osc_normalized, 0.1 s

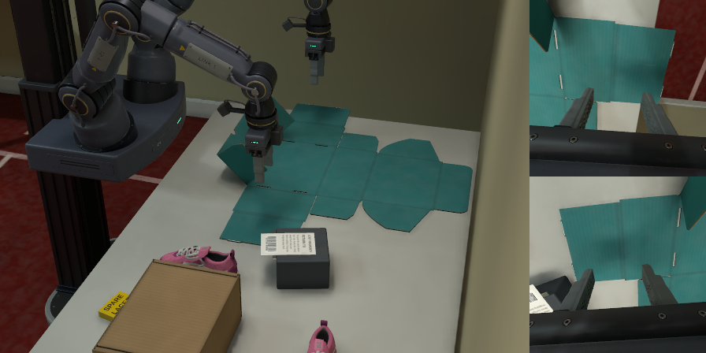R 525 -268 144, 1 6 -100, -1 100 6, 60. L 528 256 145, 1 -6 -100, 1 100 -6, 60. Base. Camera 961 -1693 1046, -25 81 -53, 96 28 -2

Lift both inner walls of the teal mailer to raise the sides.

[0.003, -0.102, -0.121, 0.002, 0.008, -0.002, -0.09, 0.002, 0.107, -0.125, -0.004, 0.005, 0.002, -0.08, 0.000, 0.000, 0.000]
